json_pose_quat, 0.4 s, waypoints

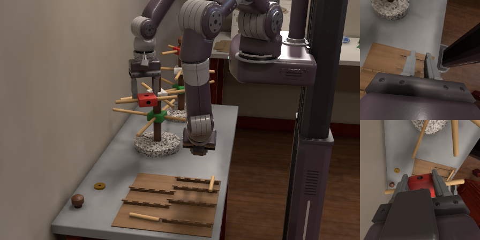R 411 151 260, 0 0 -100, -91 -42 0, 57. L 218 248 135, 8 -71 -70, -100 -8 -4, 24. Base. Camera 70 1538 763, 15 -91 -38, -99 -17 1
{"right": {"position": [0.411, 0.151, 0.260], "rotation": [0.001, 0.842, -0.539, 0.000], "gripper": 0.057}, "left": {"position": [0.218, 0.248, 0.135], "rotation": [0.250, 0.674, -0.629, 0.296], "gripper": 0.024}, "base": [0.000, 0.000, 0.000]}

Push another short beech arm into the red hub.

{"right": {"position": [0.411, 0.150, 0.260], "rotation": [0.002, 0.813, -0.582, -0.001], "gripper": 0.047}, "left": {"position": [0.175, 0.255, 0.046], "rotation": [0.270, 0.656, -0.651, 0.269]}}
